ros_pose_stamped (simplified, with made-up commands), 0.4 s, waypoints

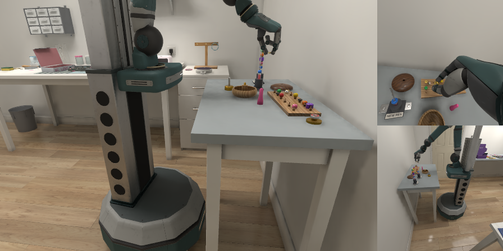R 522 42 965, 14 29 -95, 93 -36 3, 2, tips 15 34 124, 16 58 125, 6 44 65. Base. Camera 477 -845 1033, -27 88 -39, 96 28 -3
pose: {position: {x: 0.5217, y: 0.0421, z: 0.9655}, orientation: {x: -0.812, y: -0.559, z: -0.143, w: 0.083}}
gripper: {position: 0.0024}
thumb: {thumb_x: 0.0153, thumb_y: 0.0339, thumb_z: 0.1240}
index: {index_x: 0.0161, index_y: 0.0583, index_z: 0.1254}
middle: {middle_x: 0.0063, middle_y: 0.0444, middle_z: 0.0648}
base: {forward: 0.0000, left: 0.0000, turn_left: 0.000}

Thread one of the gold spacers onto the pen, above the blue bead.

pose: {position: {x: 0.4887, y: 0.1153, z: 0.9843}, orientation: {x: -0.764, y: -0.624, z: -0.134, w: 0.098}}
gripper: {position: 0.0000}
thumb: {thumb_x: 0.0162, thumb_y: 0.0411, thumb_z: 0.1219}
index: {index_x: 0.0170, index_y: 0.0518, index_z: 0.1233}
middle: {middle_x: 0.0062, middle_y: 0.0443, middle_z: 0.0646}
base: {forward: 0.0001, left: 0.0000, turn_left: 0.000}
